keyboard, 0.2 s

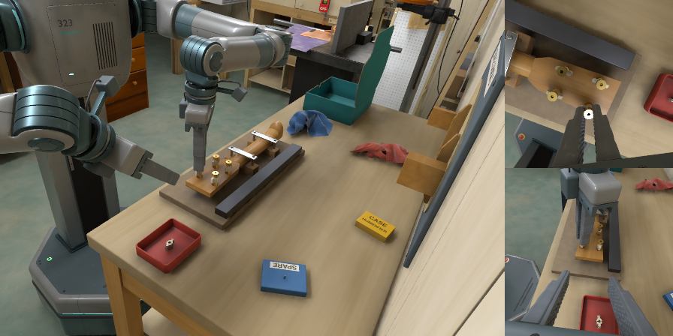R -143 408 568, 39 70 60, 84 0 -54, 60. L -80 477 710, 0 100 0, -3 0 -100, 13. Base. Camera 581, 6 56 83, 99 -10 0

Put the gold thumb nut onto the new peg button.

L> e22 x13
